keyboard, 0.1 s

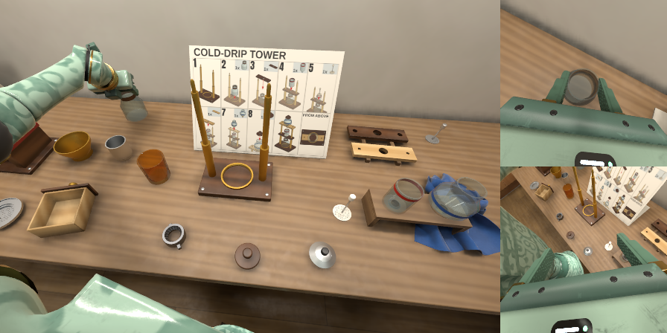R 272 109 123, -61 67 43, 58 0 82, 110. L -412 421 659, -10 76 65, 99 -1 16, 48. Base. Camera 1331, 0 78 63, 100 0 0

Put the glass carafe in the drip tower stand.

L> d4 r12 s8 e1 x10
